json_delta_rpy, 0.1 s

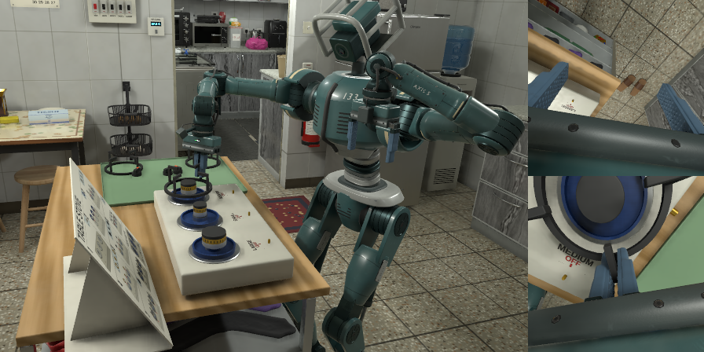R 483 -203 124, 10 5 -99, 43 -90 0, 6. L 290 284 297, 0 0 -100, 1 100 1, 110. Base. Camera 1191 970 632, -60 -72 -35, -78 62 4

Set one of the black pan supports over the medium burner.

{"right": {"position": {"x": 0.0, "y": 0.5, "z": -1.6}, "grip": 0.00}}
